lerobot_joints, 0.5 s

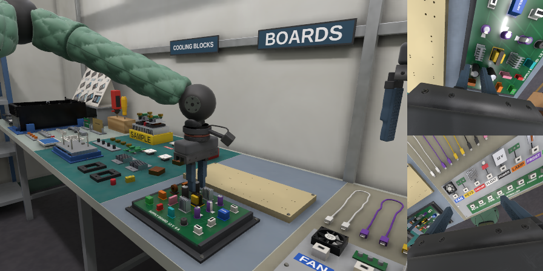R joints 106 27 -87 98 -75 98 -107, 740 8 231, 0 0 -100, 0 -100 0, 110. L joints -32 119 23 123 104 -66 -30, 615 421 34, 0 0 -100, -96 -29 0, 25. Torso joints 467. Camera 332 -116 308, 48 85 -23, 87 -49 1
{"right_j1.pos": 106.0, "right_j2.pos": 27.0, "right_j3.pos": -86.7, "right_j4.pos": 98.1, "right_j5.pos": -74.6, "right_j6.pos": 98.1, "right_j7.pos": -107.3, "right_grip.pos": 100, "left_j1.pos": -32.2, "left_j2.pos": 119.1, "left_j3.pos": 22.5, "left_j4.pos": 122.7, "left_j5.pos": 104.5, "left_j6.pos": -66.3, "left_j7.pos": -29.9, "left_grip.pos": 22, "t1.pos": 467.0}

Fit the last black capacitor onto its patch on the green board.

{"right_j1.pos": 106.0, "right_j2.pos": 27.0, "right_j3.pos": -86.7, "right_j4.pos": 98.1, "right_j5.pos": -74.6, "right_j6.pos": 98.1, "right_j7.pos": -107.3, "right_grip.pos": 100, "left_j1.pos": -29.3, "left_j2.pos": 118.9, "left_j3.pos": 23.2, "left_j4.pos": 122.4, "left_j5.pos": 106.8, "left_j6.pos": -69.1, "left_j7.pos": -30.8, "left_grip.pos": 22, "t1.pos": 467.1}
